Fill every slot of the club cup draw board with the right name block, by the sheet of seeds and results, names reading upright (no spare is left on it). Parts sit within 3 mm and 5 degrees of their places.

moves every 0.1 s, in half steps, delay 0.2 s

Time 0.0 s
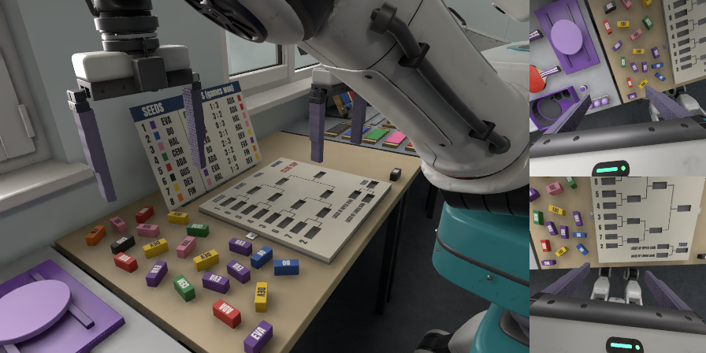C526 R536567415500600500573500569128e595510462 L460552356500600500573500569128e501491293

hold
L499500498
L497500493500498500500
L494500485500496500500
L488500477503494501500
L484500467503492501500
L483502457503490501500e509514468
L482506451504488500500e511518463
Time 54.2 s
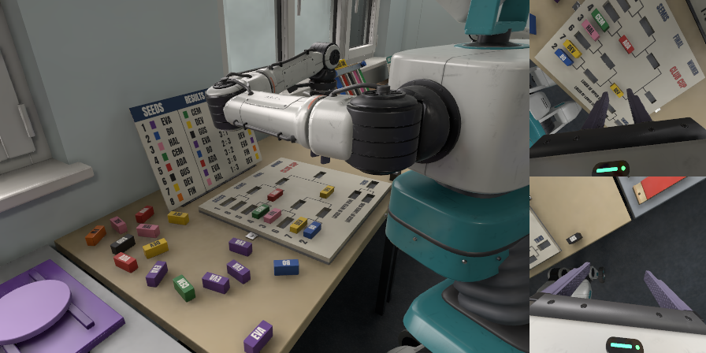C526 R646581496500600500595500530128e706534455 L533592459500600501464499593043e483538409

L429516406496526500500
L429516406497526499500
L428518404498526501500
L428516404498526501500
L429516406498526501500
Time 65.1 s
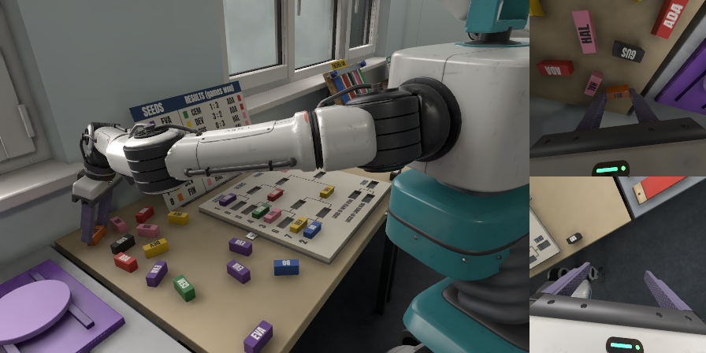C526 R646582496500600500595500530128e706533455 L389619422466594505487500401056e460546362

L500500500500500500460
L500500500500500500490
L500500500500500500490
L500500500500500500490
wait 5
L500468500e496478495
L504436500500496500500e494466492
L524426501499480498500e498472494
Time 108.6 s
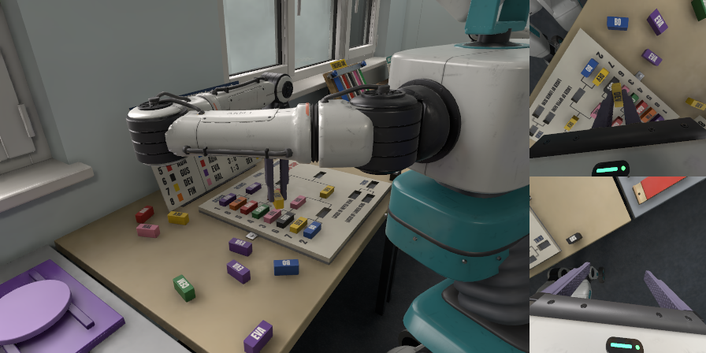C526 R646581496500600500595500530128e706534455 L507603430500600500401500487020e461538371

L591510527501570497500
L563510517499550498500
L532512509499526498500
L507516501501508497500
L497512499
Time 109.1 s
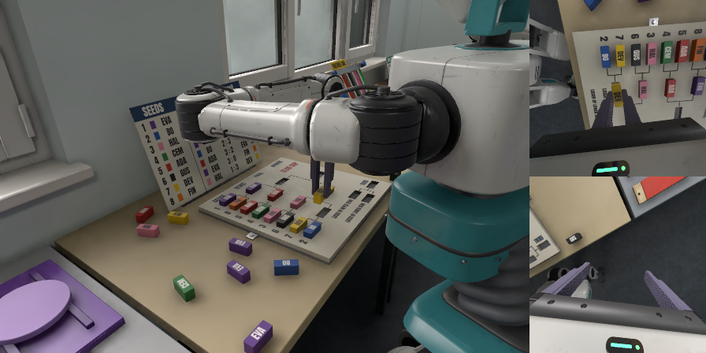C526 R646582496500600500595500530128e706534456 L534606438499600500417500556020e472540396

hold
hold
L500516500
L500532500
L501532502
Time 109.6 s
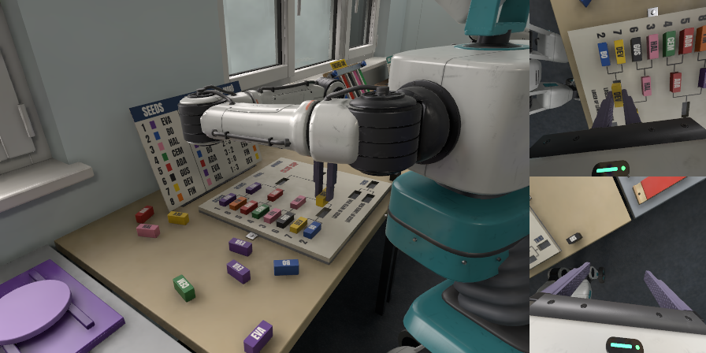C526 R646582496500600500595500530128e706534455 L535608438500600500419500559020e472541396

L501524502
L500518500
L500518500
L500518500
L500514500
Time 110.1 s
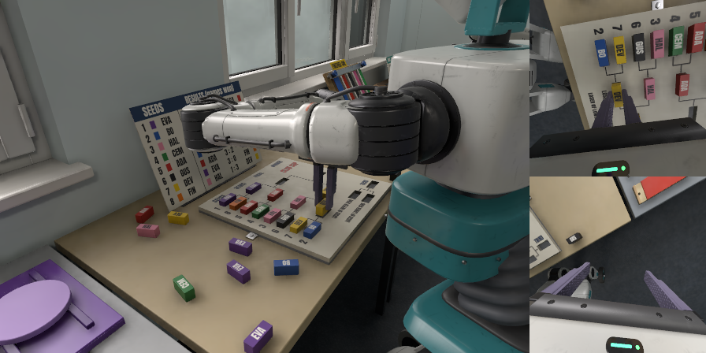C526 R646582496500600500595500530128e706534455 L535615438500600500419500559020e472545396

L500508500
hold
hold
hold
L500500500499500503510
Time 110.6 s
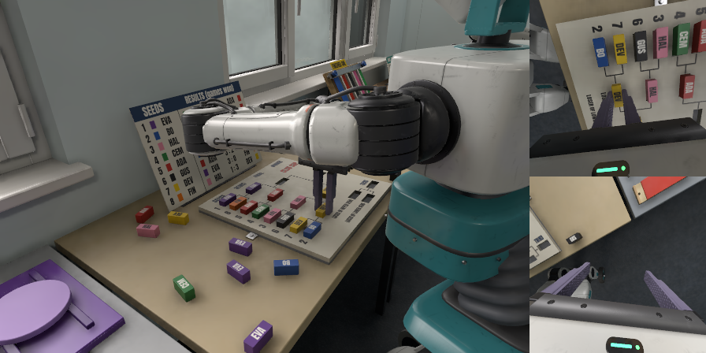C526 R646582496500600500595500530128e706534455 L535618438500600500419500559020e472546396

L500500500499500503508
L500500500500500500500
hold
hold
hold
L500486500
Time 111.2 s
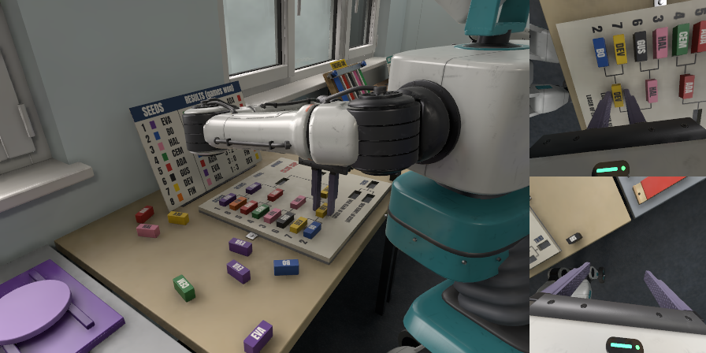C526 R646582496500600500595500530128e706534455 L535618438500600500419500559030e473546396

L500462500
L485446500500488500515
L461440499498468501500e482460477
L433452500496446502500
L407472499494426502500
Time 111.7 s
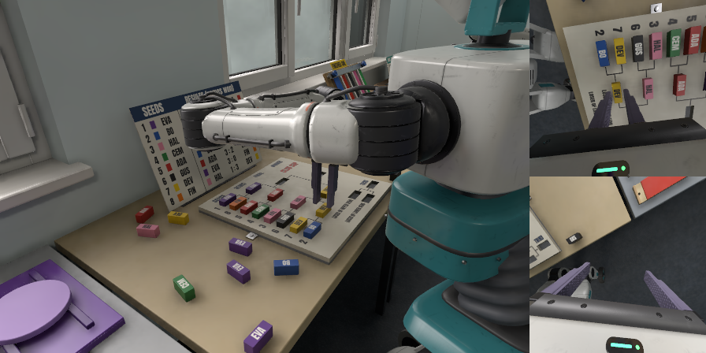C526 R646582496500600500595500530128e706534455 L533611438500600500417500556028e472543395

L392488499492414501500
L388492501492410501500
L390492500494410500500
L392494501493412499500e481490449
Re502496499 L392496499493412499500
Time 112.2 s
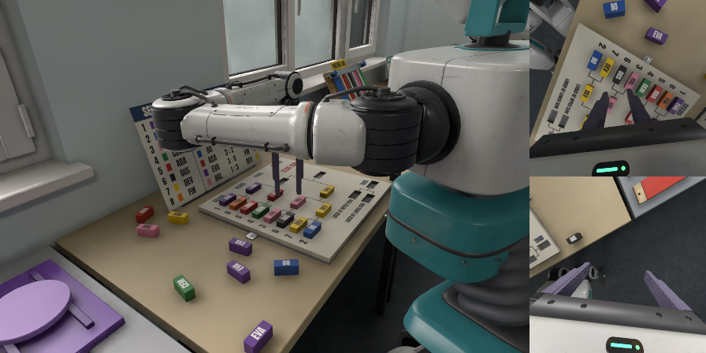C526 R646581496500600500595500530128e706534455 L508603438501600494401500489043e464538381

L392496501495412498500
L393498503497412497500
L393500503496410495500
L392500505498410494500
L392502505498412496500
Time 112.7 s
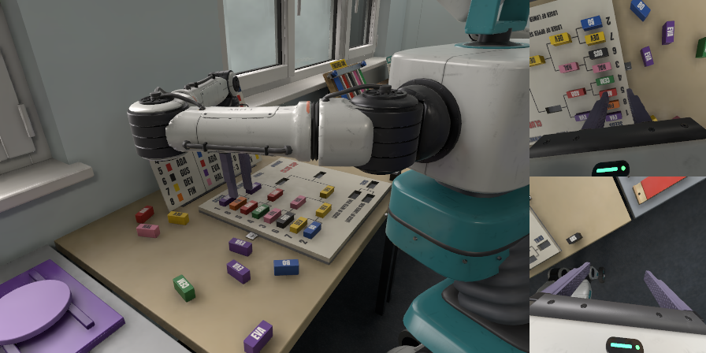C526 R646582496500600500595500530128e706534455 L478602438511599493443500418043e461537368

L390504506498412496500
L391504508500412496500
L391506508503412497500
L388506507503412497500
L386508508505412496500e502498516
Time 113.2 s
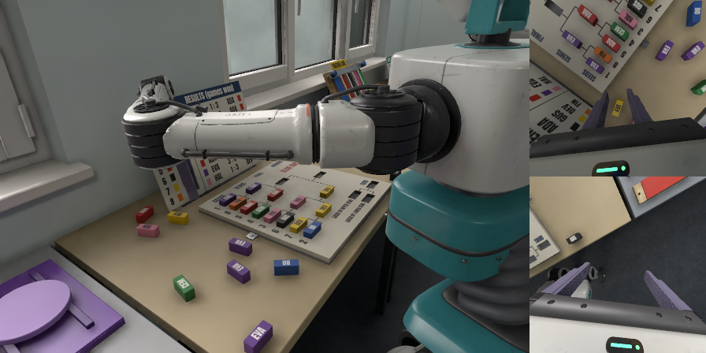C526 R646582496500600500595500530128e706534455 L448603439519598504525499403043e460538365

L385510510506412498500e504494526
L398506510504422500500e507498532
L421504509504440500500
L452508509503462501500
L481516512501484502500
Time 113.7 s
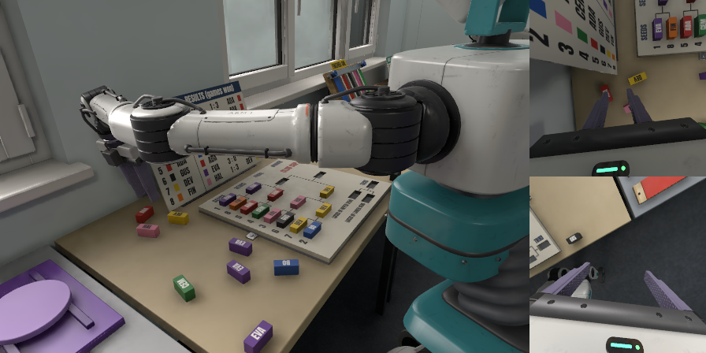C526 R646582496500600500595500530128e706534455 L418605441513597521588499453043e461539371

L498516512
hold
hold
hold
hold
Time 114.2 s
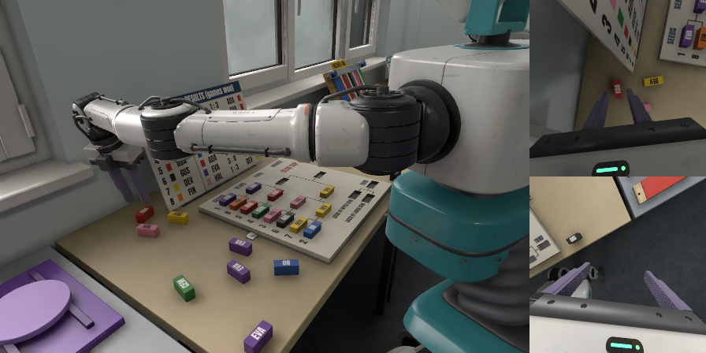C526 R646582496500600500595500530128e706534455 L412607443508597525595500469043e463540376

L503524507
L506546515
L505550517500502500500
L503538512500502500482
L503524507
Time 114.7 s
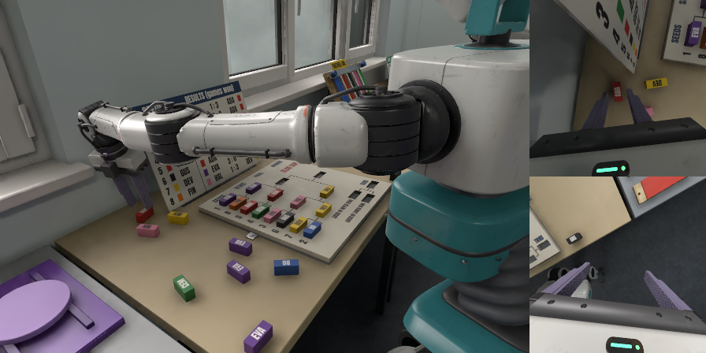C526 R646582496500600500595500530128e706534455 L413614445508597524595500468043e463542378

L502516504
L501508502
hold
hold
L500500500500500500475
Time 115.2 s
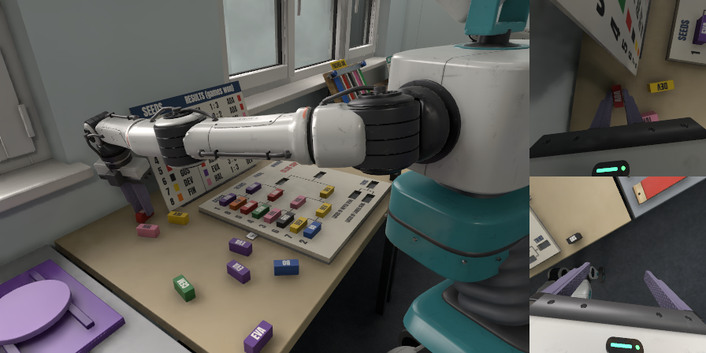C526 R646582496500600500595500530128e706534455 L413619446509597524595500468025e465545382

hold
hold
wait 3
L500468500
L503436501
L524430495
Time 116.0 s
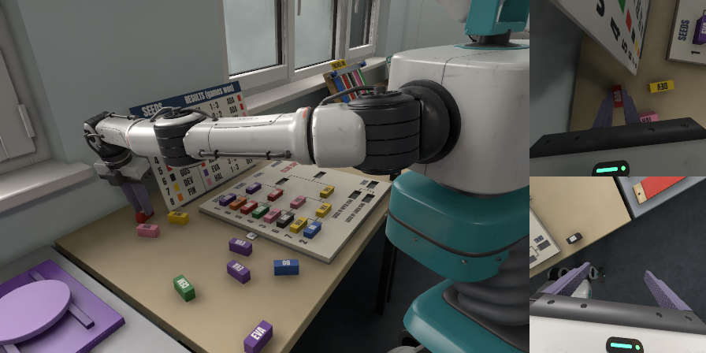C526 R646582496500600500595500530128e706534455 L413619446509597524595500468020e465545382

L547444489500502500500
L569460484500506500500e478478416
L593476485501508497500
L610488489501508497500
L614492494499510498500
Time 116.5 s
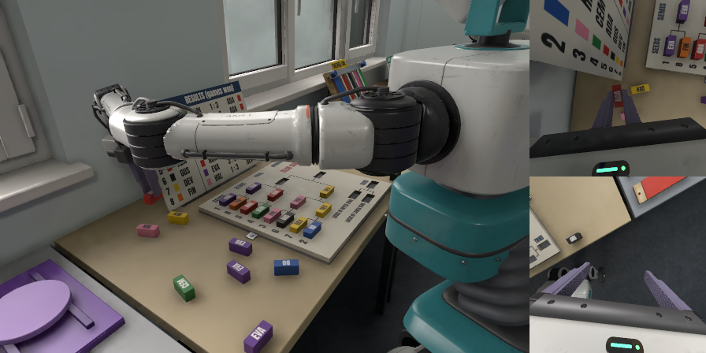C526 R646582496500600500595500530128e706534455 L425603444508597524594501465020e460539366

L614494503499510498500
L609496512499510498500
L605498519498510496500
L602498527498510496500e501498523
L599500535499508498500e502494536
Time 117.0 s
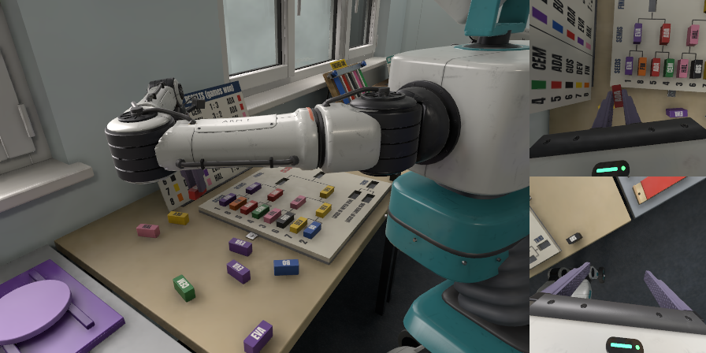C526 R646582496500600500595500530128e706534456 L455601445510597523591501458020e459538354

L595502541502508499500e504496546
L591504549502510499500
L588504557500510500500
L585506565500508500500
L582506572502508499500
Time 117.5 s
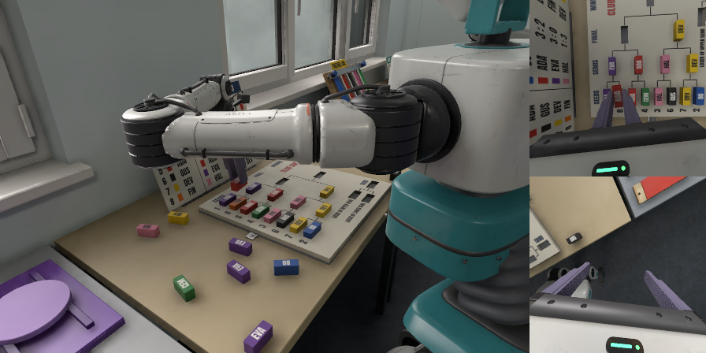C526 R646582496500600500595500530128e706534455 L482601456512597522587500450020e460538365

L578508580502508499500e534500592
L575510588500508500500
L564508582500508500500
L547506567502506499500
L529508544502504499500
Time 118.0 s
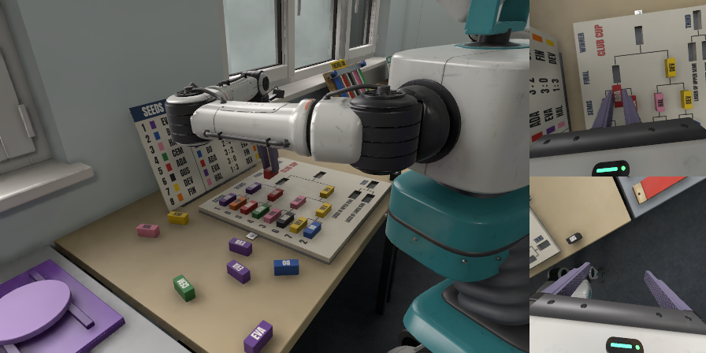C526 R646582496500600500595500530128e706534455 L503604477514597520582500443020e468539390

L515514522
L506514508
L501508502
hold
hold
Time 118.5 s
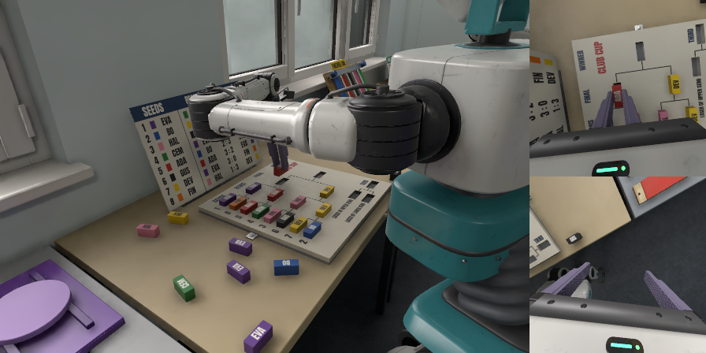C526 R646582496500600500595500530128e706534455 L509607486515597520581500441020e475541401

hold
L502514504
L504530505
L503532503
L500524500
L500518500
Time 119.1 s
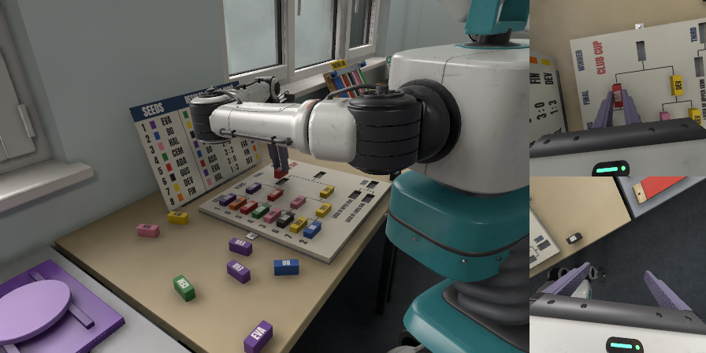C526 R646582496500600500595500530128e706534455 L510610486515597520581500441020e476543401

L500518500
L498518501
L497516499e499500498
hold
L499502498
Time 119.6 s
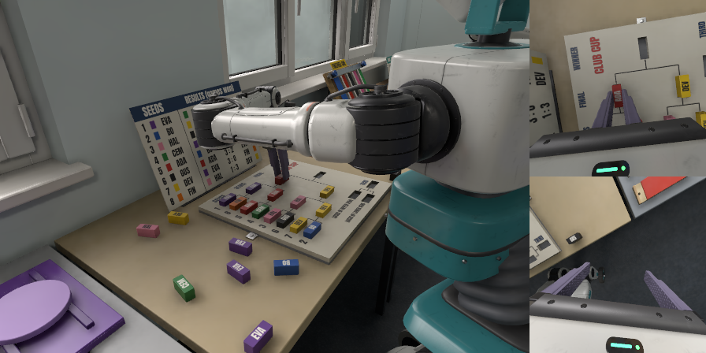C526 R646582496500600500595500530128e706534455 L510616487515597520581500441020e476546401

hold
L499500498500500500500
hold
L499500498500500500510
L499500498498500501508
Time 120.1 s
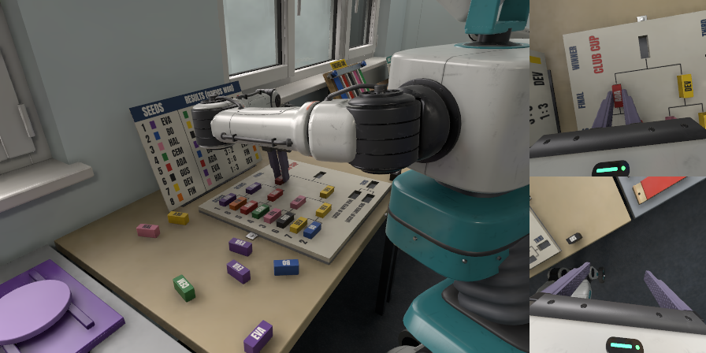C526 R646582496500600500595500530128e706534455 L510617487515596521581500441020e476545401

hold
hold
L500500500
hold
L501496502
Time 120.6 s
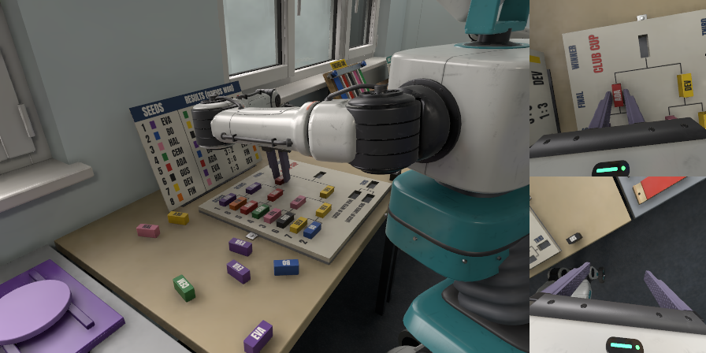C526 R646582496500600500595500530128e706534455 L510617486515597521581500441028e476545401

L500474500
L497452497500496500515
L474446485498480501500
L446454468496462502500
L419468449493440503500
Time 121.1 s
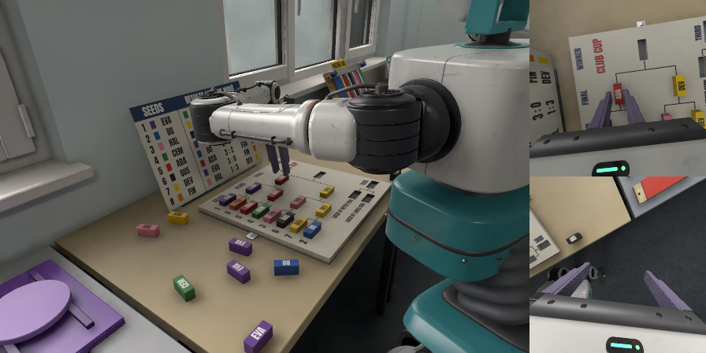C526 R646582496500600500595500530128e706534455 L509610486514597521583500444028e476543401

Re498500501 L398480436491424504500e463474442
L391490430488420503500e467478440
L390494428487418499500e471486445
L392498427488418496500e477492445
L392500427488418496500e481494449
